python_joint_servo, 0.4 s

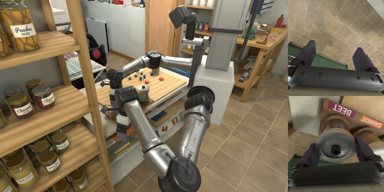R joints 97 -11 -94 62 -82 88 -114, 523 172 137, 0 0 -100, 13 -99 0, 88. L joints 137 95 -111 130 -76 112 -142, 300 449 223, 0 0 -100, 0 -100 0, 94. Torso joints 398. Base. Camera 33 917 756, 32 -77 -56, -92 -38 0
right.servo_j([1.686, -0.198, -1.642, 1.087, -1.430, 1.543, -1.989])
right.gripper.move(0.088)
left.servo_j([2.387, 1.656, -1.932, 2.263, -1.319, 1.956, -2.473])
left.gripper.move(0.094)
torso.move(0.398)
base.move(0.000, 0.000, 0.000)

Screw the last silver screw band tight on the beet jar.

right.servo_j([1.700, -0.200, -1.671, 1.085, -1.400, 1.522, -1.115])
right.gripper.move(0.075)
left.servo_j([2.387, 1.656, -1.931, 2.263, -1.318, 1.957, -2.472])
